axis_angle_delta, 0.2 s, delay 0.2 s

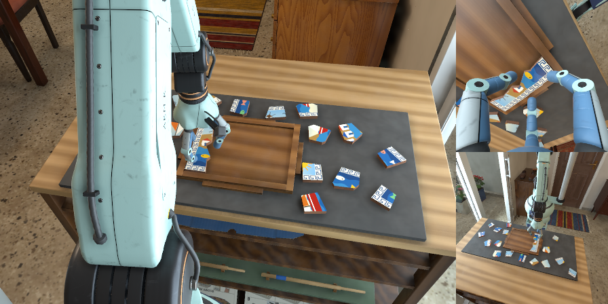R 384 91 74, 0 1 -100, -39 92 0, 57, tips 0 -36 146, 32 18 147, -31 18 147. Base. Camera -160 -170 718, 63 22 -75, 28 -96 -5

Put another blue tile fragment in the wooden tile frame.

position: 8.9 -5.9 0.1; rotation: 0.00 0.01 -1.00 31.6; gripper: 5.7; thumb: 0.0 0.0 0.0; index: 0.0 0.0 0.0; middle: 0.0 0.0 0.0
base: 0.0 0.0 0.0
